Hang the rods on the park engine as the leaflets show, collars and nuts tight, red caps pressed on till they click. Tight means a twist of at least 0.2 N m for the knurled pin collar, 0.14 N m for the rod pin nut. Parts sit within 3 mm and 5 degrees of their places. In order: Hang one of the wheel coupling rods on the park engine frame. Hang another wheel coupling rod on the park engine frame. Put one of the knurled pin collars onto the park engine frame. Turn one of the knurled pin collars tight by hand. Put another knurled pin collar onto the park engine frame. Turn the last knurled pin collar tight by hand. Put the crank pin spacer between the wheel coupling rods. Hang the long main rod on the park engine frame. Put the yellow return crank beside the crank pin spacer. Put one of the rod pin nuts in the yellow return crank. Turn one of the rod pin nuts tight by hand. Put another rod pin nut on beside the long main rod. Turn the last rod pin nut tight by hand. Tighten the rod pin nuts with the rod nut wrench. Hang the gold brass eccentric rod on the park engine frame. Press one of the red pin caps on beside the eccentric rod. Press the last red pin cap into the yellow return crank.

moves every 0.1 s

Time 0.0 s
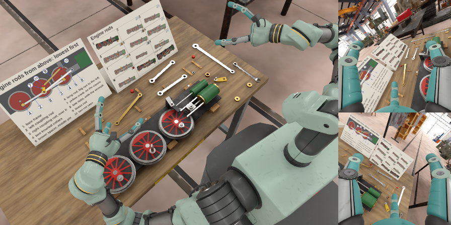C557 R552659440417529547550505586142t500418647i571541647m429541647e662670435 L456688367524507597597502476142t500582647i571459647m429459647e472743289

R501499499 L501499499
B502502505
B507507517
B514514534
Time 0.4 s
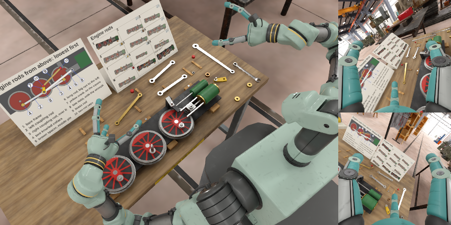C557 R547659440415529544547505588142t500418647i571541647m429541647e657670437 L454687363521507598598502479142t500582647i571459647m429459647e471743287

B520520549
B524525560
B526528566
B527529568
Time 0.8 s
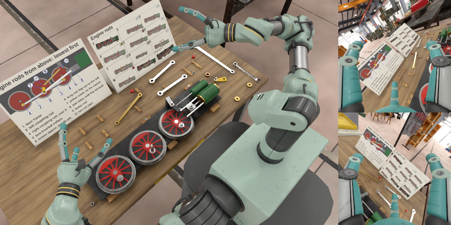C557 R507660433409530528531505595142t500418647i571541647m429541647e621670450 L429688341503507600600501497142t500582647i571459647m429459647e464743270

B526527566
B523524558
B518519546
B512513531
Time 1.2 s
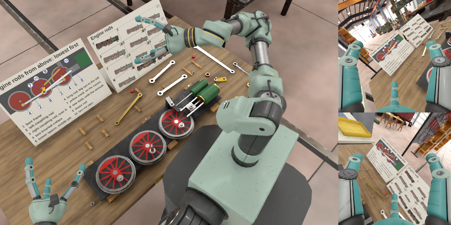C557 R476659421405530513515505599142t500418647i571541647m429541647e584669456 L414688318487507599599501513142t500582647i571459647m429459647e459743252

L504497501 B506506514
hold
hold
hold
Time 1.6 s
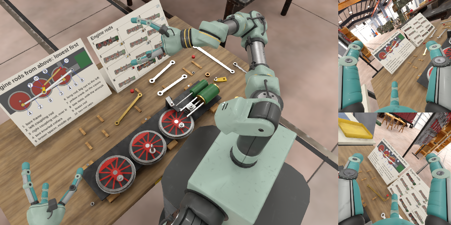C557 R476659420405529512514505599142t500418647i571541647m429541647e579670456 L414687316486507599599502514142t500582647i571459647m429459647e458743250

hold
hold
hold
hold
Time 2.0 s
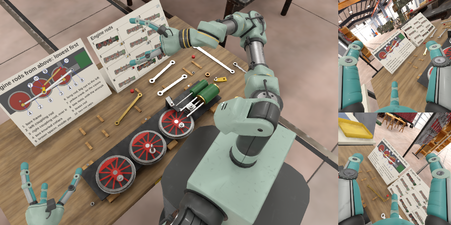C557 R474659420405529512514505599142t500418647i571541647m429541647e578670456 L413688316486507599599501514142t500582647i571459647m429459647e458743250

hold
hold
hold
hold
hold
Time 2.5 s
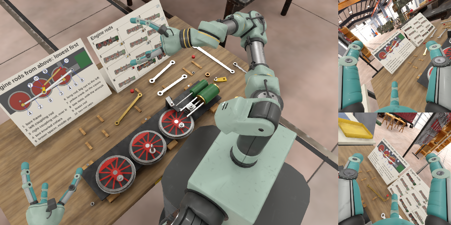C557 R475659420405529512514505599142t500418647i571541647m429541647e578670456 L413688316486507599599501514142t500582647i571459647m429459647e458743250

hold
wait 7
R504504502495502498500t500503500i497498500m503498500
R506509506489503495500t500512500i490494500m510494500
R509516511481506492500i490494500m510494500
